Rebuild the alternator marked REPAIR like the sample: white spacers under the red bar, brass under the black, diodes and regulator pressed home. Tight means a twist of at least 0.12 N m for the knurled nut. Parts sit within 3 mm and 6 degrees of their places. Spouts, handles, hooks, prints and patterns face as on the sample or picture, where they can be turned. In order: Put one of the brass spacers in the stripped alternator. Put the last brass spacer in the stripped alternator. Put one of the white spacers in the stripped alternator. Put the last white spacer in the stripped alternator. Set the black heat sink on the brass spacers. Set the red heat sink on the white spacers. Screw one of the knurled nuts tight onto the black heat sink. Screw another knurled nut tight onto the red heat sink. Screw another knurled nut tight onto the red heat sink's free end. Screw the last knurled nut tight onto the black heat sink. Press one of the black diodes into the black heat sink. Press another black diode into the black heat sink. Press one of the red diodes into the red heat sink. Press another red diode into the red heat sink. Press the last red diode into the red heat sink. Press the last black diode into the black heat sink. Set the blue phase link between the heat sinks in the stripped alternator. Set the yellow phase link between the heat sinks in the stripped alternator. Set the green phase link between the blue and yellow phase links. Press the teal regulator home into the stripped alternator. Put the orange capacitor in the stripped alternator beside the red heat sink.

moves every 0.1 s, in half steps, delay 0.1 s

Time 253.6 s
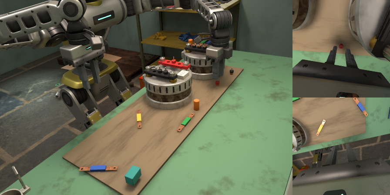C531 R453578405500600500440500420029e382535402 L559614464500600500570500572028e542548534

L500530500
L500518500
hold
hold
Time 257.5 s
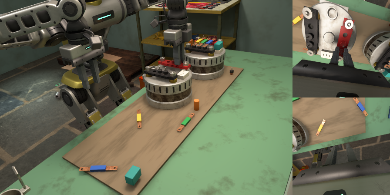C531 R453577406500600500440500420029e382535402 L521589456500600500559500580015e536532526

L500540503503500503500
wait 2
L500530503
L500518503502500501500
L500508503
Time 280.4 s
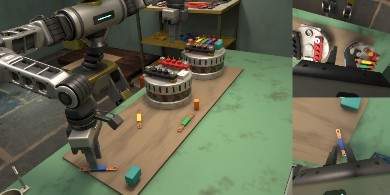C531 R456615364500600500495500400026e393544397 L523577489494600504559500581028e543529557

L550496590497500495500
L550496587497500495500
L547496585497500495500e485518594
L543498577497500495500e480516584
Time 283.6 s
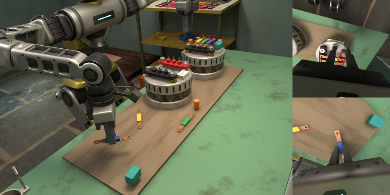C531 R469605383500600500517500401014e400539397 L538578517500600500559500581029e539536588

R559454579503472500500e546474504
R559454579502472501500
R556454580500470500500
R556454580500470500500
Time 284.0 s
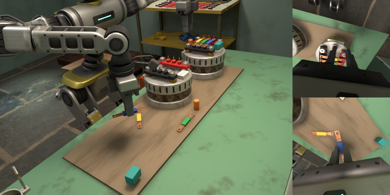C531 R483594402500600500541500409014e411533399 L538578517500600500559500581029e539536588

R556454580500472500500
R559454579501472498500
R559456579501472498500e567468526
R559458579500472500500
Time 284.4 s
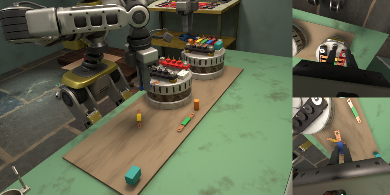C531 R494586418500600500557501418014e425527403 L538578517500600500559500581029e539536588

R559468582500472500500
R561482584500472500500
R561492584500472500500
R557498578501474498500
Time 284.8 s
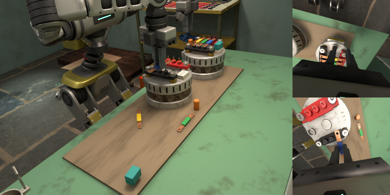C531 R507580436499600500573501432014e442524412 L538578517500600500559500581029e539536588

R540508556501482498500
R523514532
R510510513
hold
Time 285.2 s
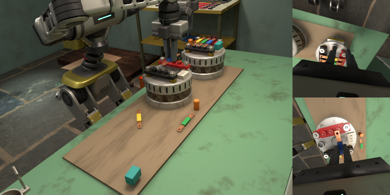C531 R514581447499600500580501440014e449525416 L538578517500600500559500581029e539536588

R500500500500498500500
hold
R500500500500500500500
R498502499
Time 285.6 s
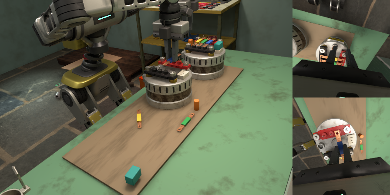C531 R514581447500600500580501440014e449525416 L538578517500600500559500581029e539536588

R500510497
R503520497
R501526498e500504500
R500524500
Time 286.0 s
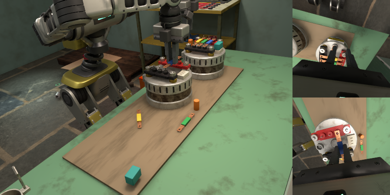C531 R515586446499600500580501440014e449526416 L538578517500600500559500581029e539536588

R500514500
hold
hold
hold
R500500500498500499510
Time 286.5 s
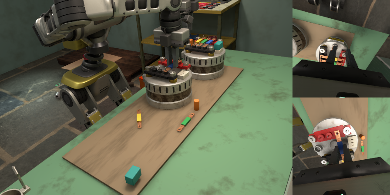C531 R515587446500600500580501440014e449527416 L538578517500600500559500581029e539536588

R500500500498500499506
R500500500500500500500
hold
R497490497
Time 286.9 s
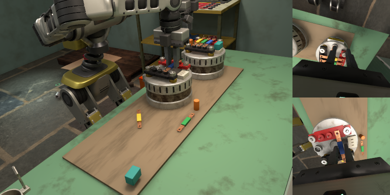C531 R515587446500600500580500440020e449526416 L538578517500600500559500581029e539536588

R494474495500498500500
R480466484500492500500
R460472467500482500500
R446488453500472500503
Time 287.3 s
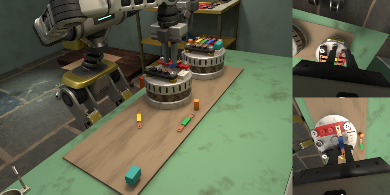C531 R510581443500600500584500446020e444524413 L538578517500600500559500581029e539536588

R441510449500470500500
R441536449500468500500
R441560449500464500500
R441574449500462500503
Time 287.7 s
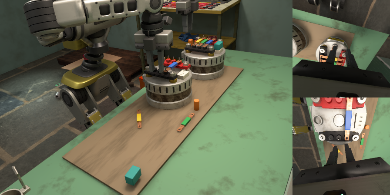C531 R497588431501600500595499469023e430530404 L538578517500600500559500581029e539536588

R441582452499460502500e442540470
R446586456499460502500e447538477
R451586459500462500500e453540482
R461576465500470500500
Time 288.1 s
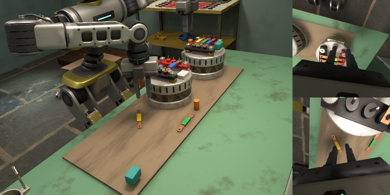C531 R485606421500600500600500498026e418539398 L538578517500600500559500581029e539536588

R475558477500482500500
R488534490500492500500
R495514496
hold
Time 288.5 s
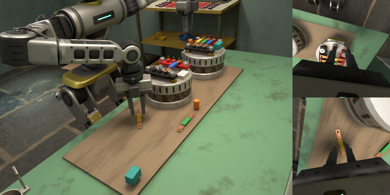C531 R482615418500600500600500507026e415543397 L538578517500600500559500581029e539536588

hold
R500510500499500502500
R500522500
R502526501
R500522500
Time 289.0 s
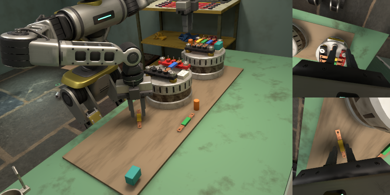C531 R482618418500600500600500506026e416544397 L538578517500600500559500581029e539536588

R500514500
hold
hold
R500500500502500501474
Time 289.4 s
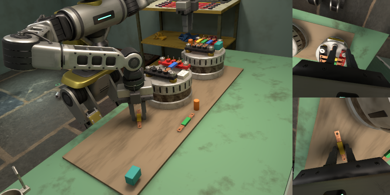C531 R482621418500600500600500506026e416545397 L538578517500600500559500581029e539536588

hold
hold
hold
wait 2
R500482500
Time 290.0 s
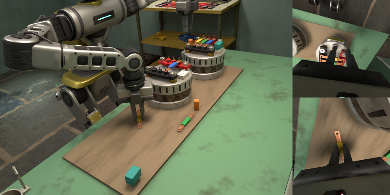C531 R482620418499600500600501506014e416545397 L538578517500600500559500581029e539536588

R503460503
R507432511500512500500
R510412516500524500500e501460506
R513402521500530500500e508454509
